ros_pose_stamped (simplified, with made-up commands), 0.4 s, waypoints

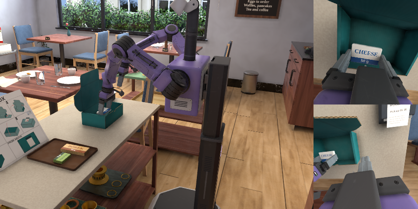R 533 -179 184, 21 8 -98, 4 -100 -7, 0. L 533 36 85, 17 -1 -98, -3 -100 1, 84. Base. Camera -204 1408 722, 27 -89 -36, -95 -30 3
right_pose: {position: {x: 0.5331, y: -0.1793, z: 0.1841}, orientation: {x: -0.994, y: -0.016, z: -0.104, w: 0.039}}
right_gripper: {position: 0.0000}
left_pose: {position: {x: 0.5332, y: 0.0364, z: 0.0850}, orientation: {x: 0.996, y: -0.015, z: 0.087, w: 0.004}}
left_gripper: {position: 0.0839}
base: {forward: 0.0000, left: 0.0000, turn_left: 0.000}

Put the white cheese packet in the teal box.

right_gripper: {position: 0.0050}
left_pose: {position: {x: 0.5334, y: 0.0362, z: 0.0270}, orientation: {x: 0.996, y: -0.016, z: 0.089, w: 0.005}}
left_gripper: {position: 0.0743}
base: {forward: -0.0001, left: 0.0000, turn_left: 0.001}
